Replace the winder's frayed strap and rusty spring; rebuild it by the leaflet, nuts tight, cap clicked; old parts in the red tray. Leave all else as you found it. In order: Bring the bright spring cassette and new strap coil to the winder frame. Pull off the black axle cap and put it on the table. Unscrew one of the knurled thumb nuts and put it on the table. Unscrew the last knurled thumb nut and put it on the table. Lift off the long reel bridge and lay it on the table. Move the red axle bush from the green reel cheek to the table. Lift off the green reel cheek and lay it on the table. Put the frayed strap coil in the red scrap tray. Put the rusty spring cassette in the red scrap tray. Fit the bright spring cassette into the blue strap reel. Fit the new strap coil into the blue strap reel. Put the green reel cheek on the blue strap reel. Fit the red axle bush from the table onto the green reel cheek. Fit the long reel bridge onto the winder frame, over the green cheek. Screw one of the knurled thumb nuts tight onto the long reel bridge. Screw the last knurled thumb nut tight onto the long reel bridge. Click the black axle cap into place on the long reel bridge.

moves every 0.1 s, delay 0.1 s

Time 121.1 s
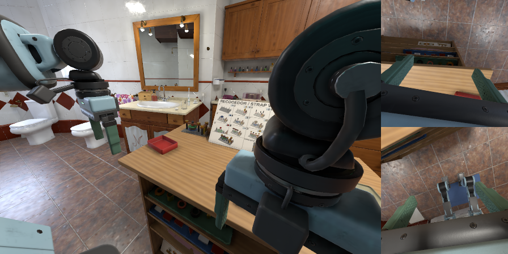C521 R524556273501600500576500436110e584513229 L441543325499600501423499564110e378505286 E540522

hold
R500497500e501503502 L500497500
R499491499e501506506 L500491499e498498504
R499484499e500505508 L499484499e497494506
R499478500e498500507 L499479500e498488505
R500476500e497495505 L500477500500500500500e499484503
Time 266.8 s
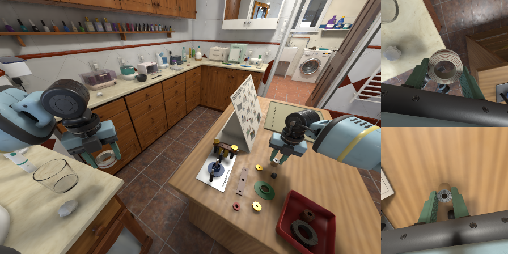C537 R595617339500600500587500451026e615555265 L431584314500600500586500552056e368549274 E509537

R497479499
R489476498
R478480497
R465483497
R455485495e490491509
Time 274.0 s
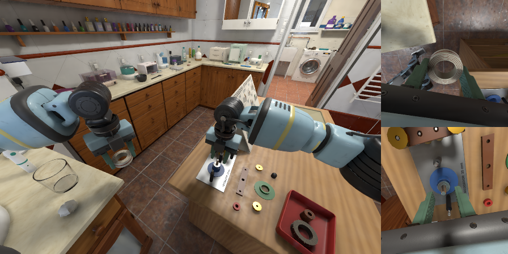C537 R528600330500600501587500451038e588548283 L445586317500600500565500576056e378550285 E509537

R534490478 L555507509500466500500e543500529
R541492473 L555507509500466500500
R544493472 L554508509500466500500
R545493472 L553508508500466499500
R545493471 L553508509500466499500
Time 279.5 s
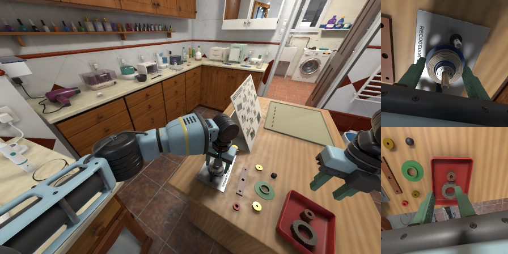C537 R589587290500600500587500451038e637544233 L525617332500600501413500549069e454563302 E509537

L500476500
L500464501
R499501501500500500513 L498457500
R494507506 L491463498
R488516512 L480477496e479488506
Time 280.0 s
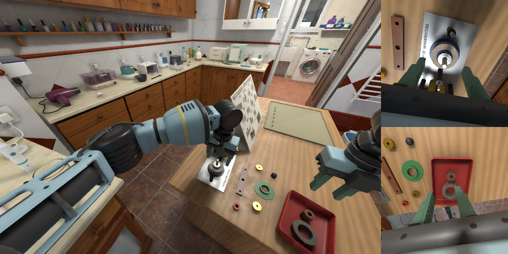C537 R589587291500600501587500451039e637544233 L525602333500600501413500549069e454556304 E509537

R480525520 L465488494
R474532527 L453492492
R471535529 L447495491
R472534528 L446495490e446496499
R478528523 L446495489e444488495
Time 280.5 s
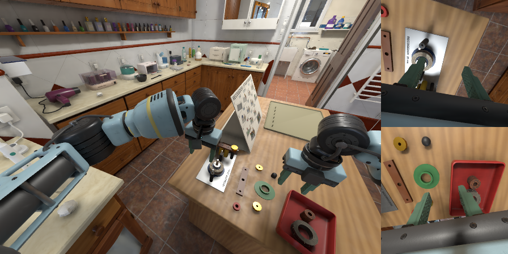C537 R576603304500600500587500451051e628551251 L502594328500600501413500549069e427554306 E509537

R484520516 L446495489e446491491
R491511508 L446496489e448498487
R498504503 L446495490e449499483
L446495490
L446495490
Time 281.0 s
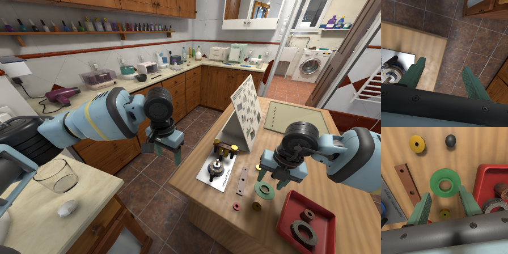C537 R570611310500600500587500451051e624554256 L475591323500600501413500549069e403552300 E509537

L445495490
L446495490
L446495490
L447495490
L457496492
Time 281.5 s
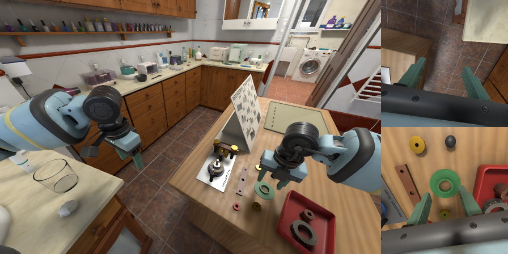C537 R570611310500600501587500451051e624554256 L445588317500600501413500549069e377551284 E509537

L470497494
R500500500 L484498497
hold
hold
hold
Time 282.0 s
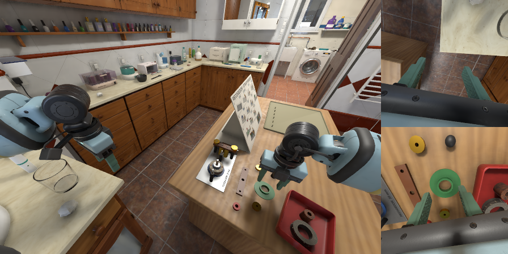C537 R570611310500600500587500451051e624554256 L431587314500600501413500549069e368550273 E509537

R500511499
R501522499
R501524500
R500519500
R500511500
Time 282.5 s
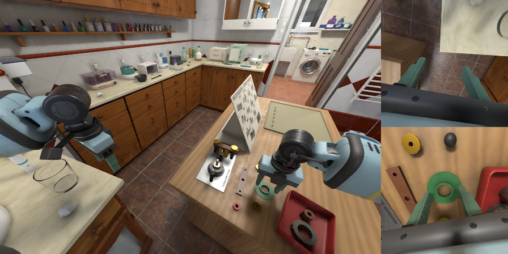C537 R570618310500600500587500451051e624557255 L431587314500600501413500549069e368550274 E509537

hold
hold
R500500500500500500478
hold
hold
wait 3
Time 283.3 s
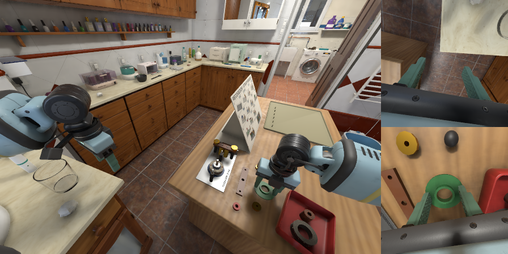C537 R570621310500600500587500451049e624559255 L431587314500600501413500549069e368550274 E509537

hold
hold
hold
R500500500500500500490
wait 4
R498489501
R494479503
R482475508e490487515 L499500500
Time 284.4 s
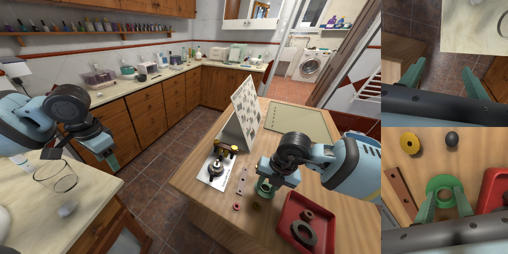C537 R570617310500600501587500451035e624558256 L431587314500600501413500549069e368550274 E509537

R471476514 Le499496499
R463476518
R458476520
R456477520
R456479521
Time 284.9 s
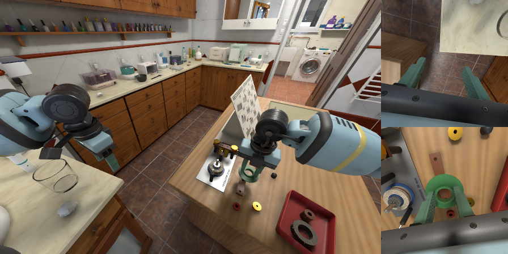C537 R549603320500600500587500451035e608551272 L430587314500600501413500549069e367549273 E509537

R455485521
R455492521
R463498517
R474500512
R487501507
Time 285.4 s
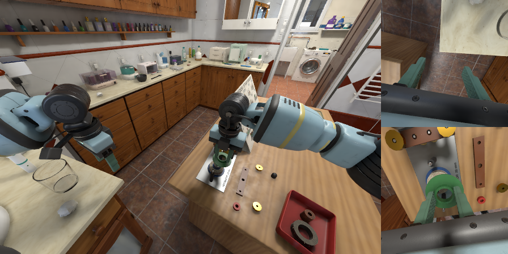C537 R528598330500600500587500451035e588549283 L431587314500600501413500549069e368549273 E509537

hold
hold
hold
R500503499504500498500
R500507499508500495500
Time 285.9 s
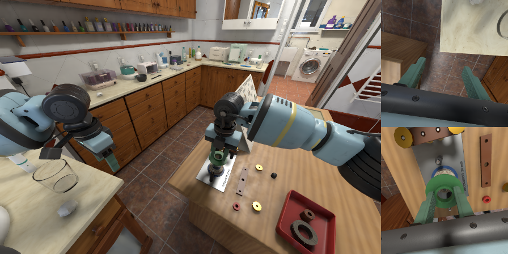C537 R527599331500600501587500451035e587549283 L430587314500600501413500549069e367549273 E509537

R500511499508500495500
R500514499506500497500
R500515500504500498500
R500515500
R500509500
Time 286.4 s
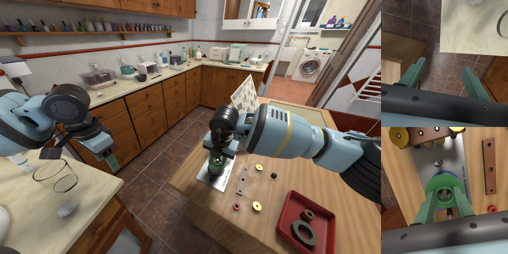C537 R527606330507599513587500451035e588550283 L430587314500600501413500549069e367549273 E509537

R500503500
hold
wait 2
R500502500
R500503500
R500503501
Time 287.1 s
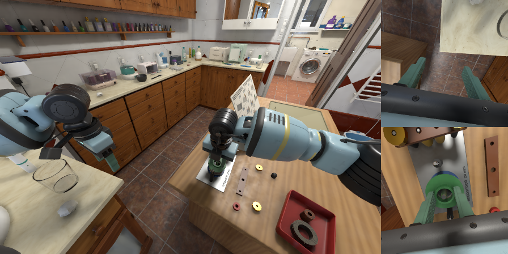C537 R527608330507599513587500451035e588552283 L430587314500600501413500549069e367549273 E509537

R500502501499500501500
R500502501495500503500
R501502501492500504500
R500503500492500504500
R500504500494500504500
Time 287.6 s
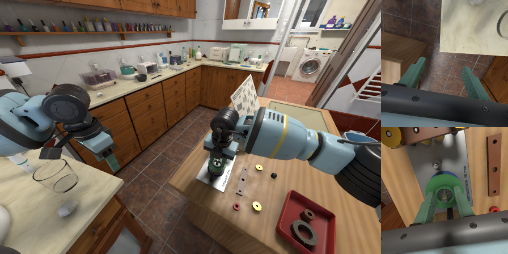C537 R527609331503600505587500451035e587553283 L430587314500600501413500549069e367549273 E509537

R500504500497500502500
R500504500
R500504500
R500503500
R500503500
hold
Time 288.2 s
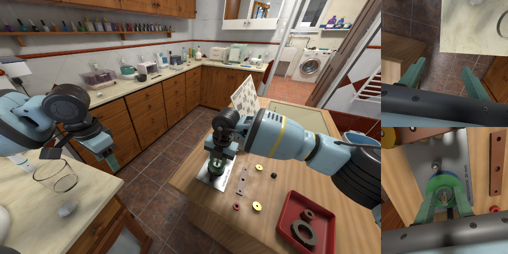C537 R527611331500600501587500451035e586555283 L430587314500600501413500549069e367549273 E509537

R500500500
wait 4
R500500500500500500513
hold
hold
hold
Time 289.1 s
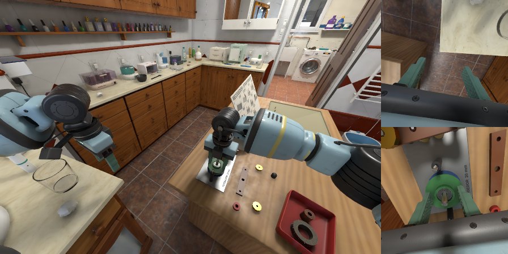C537 R527611331500600501587500451048e586555283 L430587314500600501413500549069e367549273 E509537

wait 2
R500498500
R500489500
R500477500
R501471497
R503471493500500500492
R507482481
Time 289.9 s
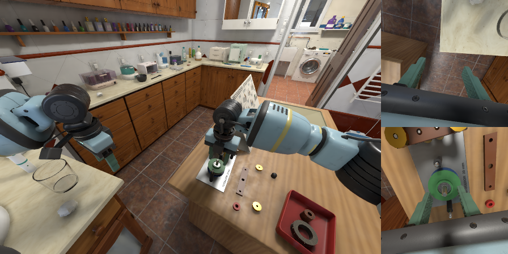C537 R527603330500600501587500451048e587551283 L431587314500600501413500549069e368549273 E509537

R511495468
R515505458
R517510452
R516519452
R515526457
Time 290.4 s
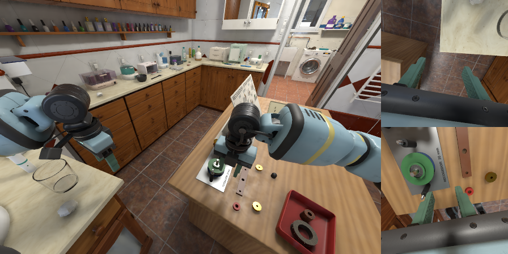C537 R534600312500600501587501451040e601551276 L430587314500600501413500549069e367549273 E509537

R512525466
R508519476
R504511487
hold
R500500500
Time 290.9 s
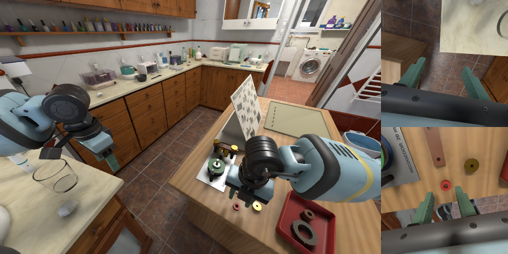C537 R539611295500600501587500451040e611557269 L430587314500600501413500549069e367549273 E509537

R500500500
R500501500
R500510499
R501521499
R501523500
R501520500
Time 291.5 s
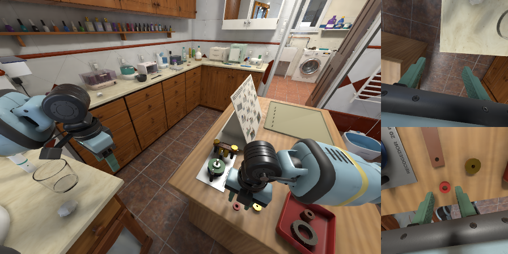C537 R539615295500600501587500451040e611559268 L431587314500600501413500549069e368549273 E509537

R500511499
R500504500
hold
R500500500500500500477
hold
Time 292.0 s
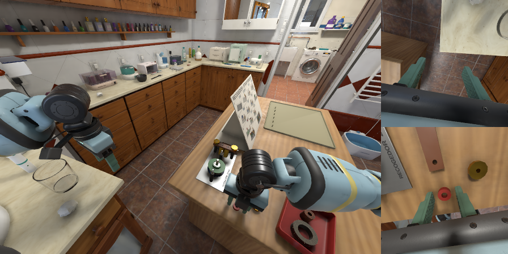C537 R539621295500600501587500451040e611562268 L431587314500600501413500549069e368549273 E509537

hold
hold
hold
hold
R499489502500500500490e499490503
R498477506
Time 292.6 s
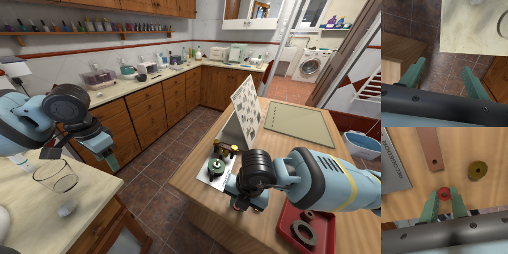C537 R539621295500600501587500451023e611562268 L430587314500600501413500549069e367549273 E509537

R494470518
R489469529
R486469537
R485470541
R485473544
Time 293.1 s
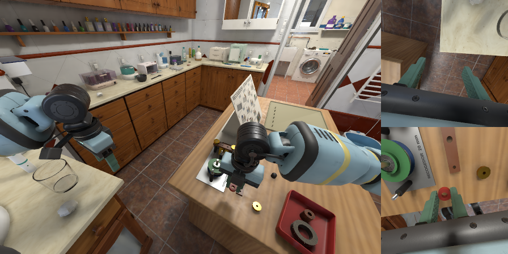C537 R535606307500600500587500451023e604554274 L430587314500600501413500549069e367549273 E509537

R484479544
R486487539
R489494530
R494505518
R498513508
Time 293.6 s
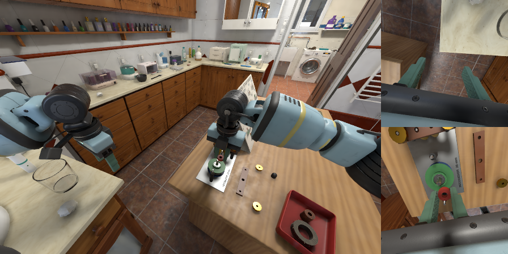C537 R528596328500600500587500451023e588548282 L431587314500600501413500549069e368549273 E509537

R500511502
hold
hold
R500500500
hold
R500502500
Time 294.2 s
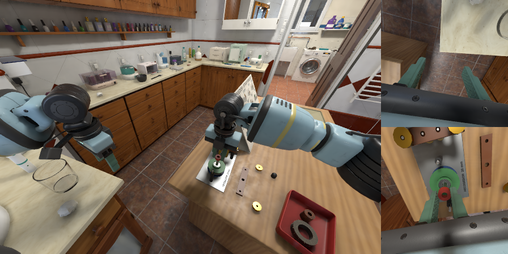C537 R527599331500600501587500451023e587550283 L430587314500600501413500549069e367549273 E509537

R500505500
R500506501
R501505501
R500505500
R500505500
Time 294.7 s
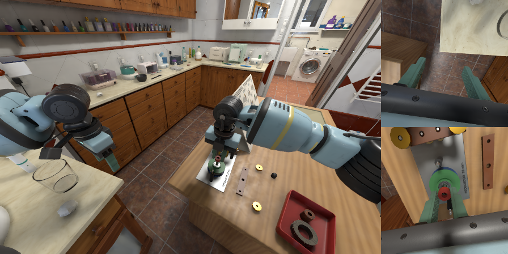C537 R527602331500600501587500451023e587551283 L430587314500600501413500549069e367549273 E509537

R500505500
R500505500
R500505500
R500505500
R500505500
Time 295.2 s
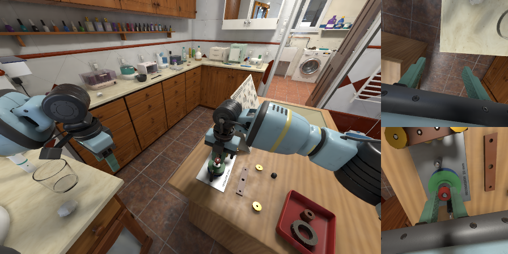C537 R527605331500600501587500451023e587552283 L430587314500600501413500549069e367549273 E509537

R500505500
R500505500
R500505500
R500505500
R500505500
